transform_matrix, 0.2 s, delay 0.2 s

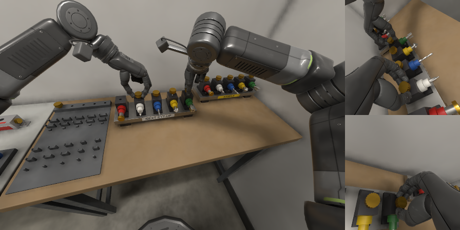R 580 -197 106, 0 1 -100, 90 -43 0, 19, tips 11 30 123, 23 63 125, 7 64 125, -10 42 56, -22 42 51. L 579 -4 107, 0 0 -100, -4 100 0, 19, tips 16 -30 124, 24 -64 125, 6 -64 125, -10 -42 56, -22 -42 51. Base. Head -15 31. Camera 218 -24 363, 66 -22 -72, -24 -97 7
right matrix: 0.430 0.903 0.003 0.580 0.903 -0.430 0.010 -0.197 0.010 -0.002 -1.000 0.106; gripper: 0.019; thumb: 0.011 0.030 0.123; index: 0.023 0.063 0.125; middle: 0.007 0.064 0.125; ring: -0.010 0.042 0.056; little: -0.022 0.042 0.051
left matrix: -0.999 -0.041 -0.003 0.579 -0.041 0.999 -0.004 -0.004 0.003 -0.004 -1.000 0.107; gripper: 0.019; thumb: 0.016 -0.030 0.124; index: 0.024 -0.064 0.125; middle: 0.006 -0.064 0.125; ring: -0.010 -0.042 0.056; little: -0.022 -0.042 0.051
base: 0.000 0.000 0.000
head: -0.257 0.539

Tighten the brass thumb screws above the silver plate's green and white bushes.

right matrix: 0.133 0.991 -0.002 0.580 0.991 -0.133 0.001 -0.198 0.001 -0.002 -1.000 0.106; gripper: 0.024; thumb: 0.012 0.026 0.124; index: 0.024 0.066 0.125; middle: 0.007 0.066 0.125; ring: -0.010 0.041 0.056; little: -0.021 0.041 0.051
left matrix: -0.938 -0.346 0.003 0.580 -0.346 0.938 0.001 -0.003 -0.003 0.000 -1.000 0.107; gripper: 0.022; thumb: 0.019 -0.029 0.124; index: 0.024 -0.068 0.125; middle: 0.005 -0.064 0.124; ring: -0.010 -0.042 0.057; little: -0.021 -0.041 0.051
